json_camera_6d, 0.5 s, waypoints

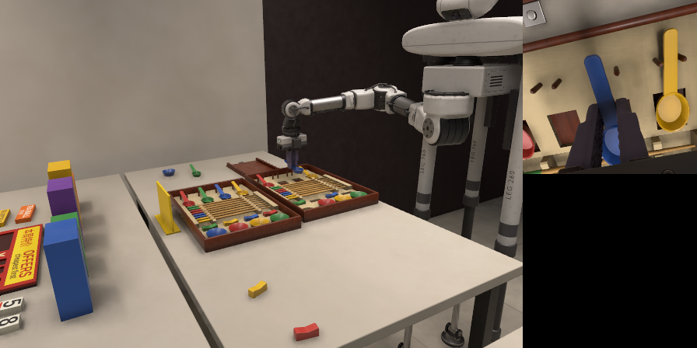R 124 -35 1525, 5 96 29, 89 -17 43, 14. Base. Camera 492, -4 -95 -30
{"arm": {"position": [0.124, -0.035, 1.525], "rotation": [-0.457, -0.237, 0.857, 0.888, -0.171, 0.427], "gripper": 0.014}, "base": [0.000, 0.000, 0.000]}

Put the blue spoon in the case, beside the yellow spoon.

{"arm": {"position": [0.125, -0.030, 1.527], "rotation": [-0.445, -0.242, 0.862, 0.894, -0.169, 0.414], "gripper": 0.008}, "base": [0.000, 0.000, 0.000]}
